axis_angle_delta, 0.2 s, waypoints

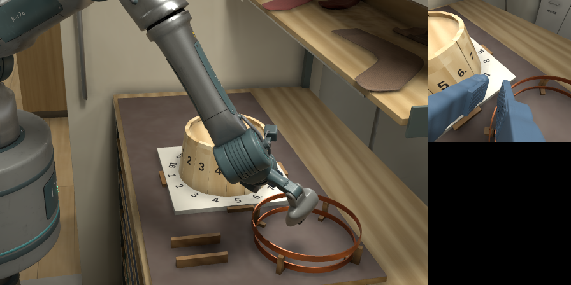R 638 -164 115, 46 66 -60, 67 -70 -25, 18. Base. Camera 332 -1103 701, 16 87 -46, 99 -16 5

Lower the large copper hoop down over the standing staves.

position: -0.2 -0.7 -0.1; rotation: -0.26 0.23 -0.94 10.4
base: 0.0 0.0 0.0
